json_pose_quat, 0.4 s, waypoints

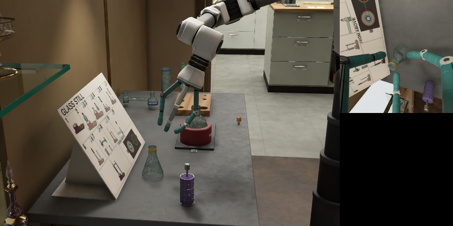R 572 56 149, 43 18 -89, -74 63 -23, 51, tips 0 -32 200, 27 16 199, -28 16 199. Base. Camera 510 1367 648, 4 -94 -33, -100 -4 -1
{"arm": {"position": [0.572, 0.056, 0.149], "rotation": [0.239, -0.431, 0.870, -0.013], "gripper": 0.051, "thumb": [0.000, -0.032, 0.200], "index": [0.027, 0.016, 0.199], "middle": [-0.028, 0.016, 0.199]}, "base": [0.000, 0.000, 0.000]}

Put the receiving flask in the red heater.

{"arm": {"position": [0.612, 0.107, 0.139], "rotation": [0.261, -0.463, 0.847, -0.008], "index": [0.028, 0.016, 0.200], "middle": [-0.027, 0.016, 0.200]}}
